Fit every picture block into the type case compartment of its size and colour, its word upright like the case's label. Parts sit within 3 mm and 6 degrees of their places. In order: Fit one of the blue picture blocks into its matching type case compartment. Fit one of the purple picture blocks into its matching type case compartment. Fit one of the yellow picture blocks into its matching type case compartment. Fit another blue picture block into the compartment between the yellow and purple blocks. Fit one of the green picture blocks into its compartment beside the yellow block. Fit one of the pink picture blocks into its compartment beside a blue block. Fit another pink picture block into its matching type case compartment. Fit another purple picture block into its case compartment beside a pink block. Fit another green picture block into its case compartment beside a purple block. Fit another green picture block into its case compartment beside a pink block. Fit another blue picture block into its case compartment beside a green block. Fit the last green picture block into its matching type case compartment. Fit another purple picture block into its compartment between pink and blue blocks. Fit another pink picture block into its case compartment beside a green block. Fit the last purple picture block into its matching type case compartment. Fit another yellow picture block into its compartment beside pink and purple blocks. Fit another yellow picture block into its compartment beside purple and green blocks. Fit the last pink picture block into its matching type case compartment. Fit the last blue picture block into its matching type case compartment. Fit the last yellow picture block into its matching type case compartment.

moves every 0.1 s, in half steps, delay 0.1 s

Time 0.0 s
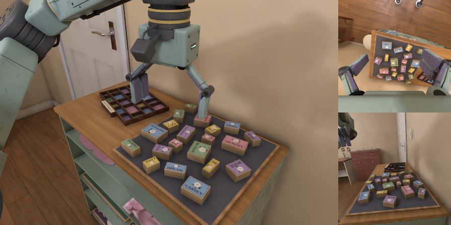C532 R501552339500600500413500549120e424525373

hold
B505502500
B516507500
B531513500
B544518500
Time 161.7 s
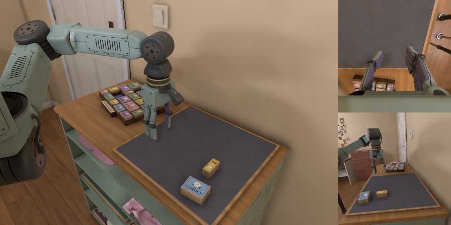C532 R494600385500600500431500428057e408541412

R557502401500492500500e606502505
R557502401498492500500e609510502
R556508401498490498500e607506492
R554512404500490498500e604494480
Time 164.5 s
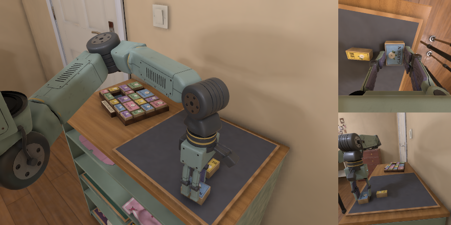C532 R518611343500600500442500418045e456548409

R500480500
R498462502
R495450507
R489450517500502500500
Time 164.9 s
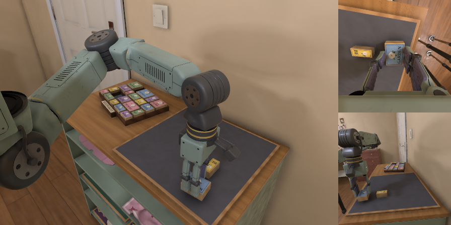C532 R517606343500600500442500419045e455546408

R477458542500504500500
R462470566500506500500
R450482585500506500500
R444494595500508500500
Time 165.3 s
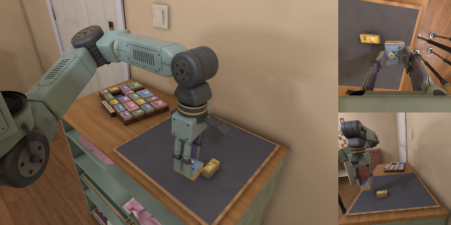C532 R512598353501600499439500420045e445544411

R442500597500508502500
R443500599500508502500
R442500597502506502500
R442500597502506502500e398504494
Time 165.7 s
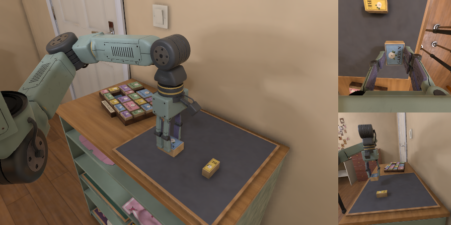C532 R500597373501600499435500424045e424550416

R441502600502508502500e396496487
R443500599500508500500
R444500597500506500500e418506482
R444500597500506502500e425490476
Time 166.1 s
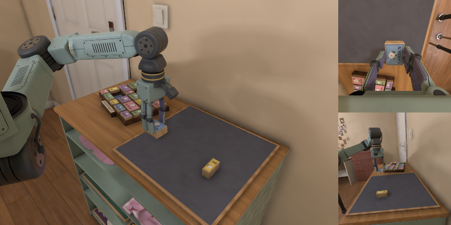C532 R488597394501600499431500427045e403552414

R442500597502508502500e433494476
R442500597502508500500
R443502599502508500500e448500477
R444500597502506502500e457482475
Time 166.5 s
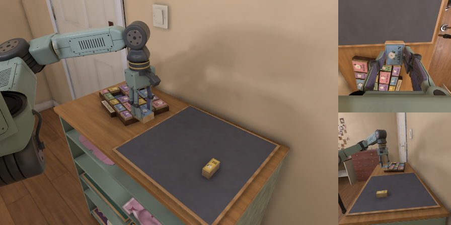C532 R476598414501600499427500431045e389553410

R444498595502506502500e466486479
R442498597500506500500
R441500600500508500500
R442500597502508500500
